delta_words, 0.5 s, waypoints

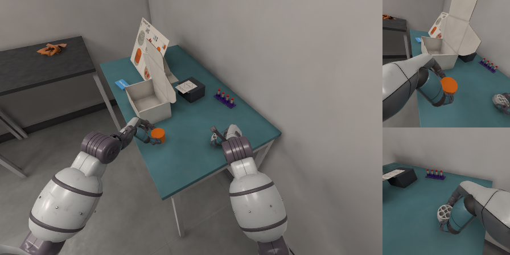R 124 657 515, -41 82 39, 69 0 72, 32, tips 22 22 153, 22 93 154, 9 55 79. L -152 593 487, 66 71 24, 35 -1 -94, 31, tips 21 -22 153, 22 -92 154, 9 -55 79. Base. Head 7 48. Camera 677, 0 75 66, 100 0 0

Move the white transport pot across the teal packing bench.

R down 2 tipaway 0 close 15t503534492i505466491m500500500 L right 7 down 50 near 2 tipaway 0 close 15t503466491i505533491m500500500 B500500500 E500500
